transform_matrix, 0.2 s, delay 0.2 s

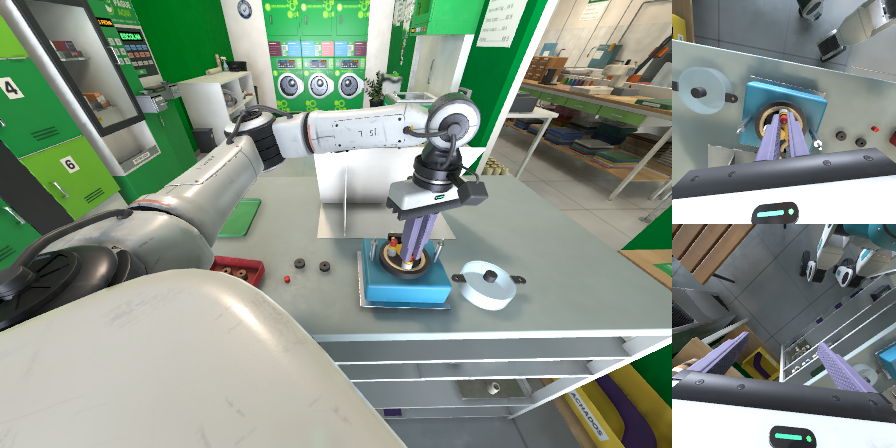R 397 -333 1138, 0 0 -100, 0 100 0, 128. L 461 201 982, 0 0 -100, -92 39 0, 13. Base. Head 48 39. Camera 127 64 1322, 52 58 -63, 74 -67 0
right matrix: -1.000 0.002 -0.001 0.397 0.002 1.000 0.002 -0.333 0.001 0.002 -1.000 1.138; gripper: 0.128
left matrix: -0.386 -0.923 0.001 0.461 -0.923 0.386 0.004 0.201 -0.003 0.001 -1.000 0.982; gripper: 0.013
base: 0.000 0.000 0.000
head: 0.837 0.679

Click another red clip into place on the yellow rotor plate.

left matrix: -0.386 -0.923 0.001 0.460 -0.923 0.386 0.003 0.201 -0.003 0.000 -1.000 0.972; gripper: 0.008
